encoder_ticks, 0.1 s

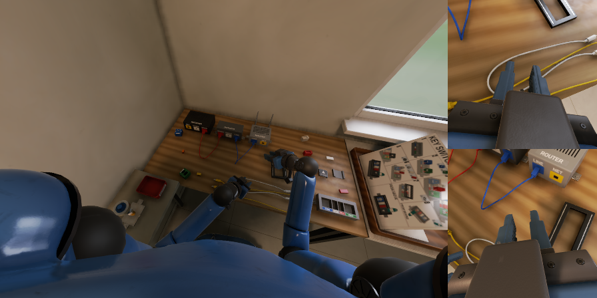R joints 5 1 120 29 -82 -34, 548 -152 160, 61 43 -67, 57 -82 0, 25. L joints -40 -13 121 -4 -60 5, 419 -52 89, 61 -43 -67, -58 -82 0, 26. Torso joints 672. Base. Camera 100 11 789, 58 9 -81, 15 -99 0
2109,2061,3416,2380,1112,1664,25,1591,1901,3426,2000,1360,2109,26,672,0,0,2048

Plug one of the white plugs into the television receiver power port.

2110,2062,3415,2380,1112,1663,25,1591,1901,3425,2000,1360,2109,26,672,0,0,2048
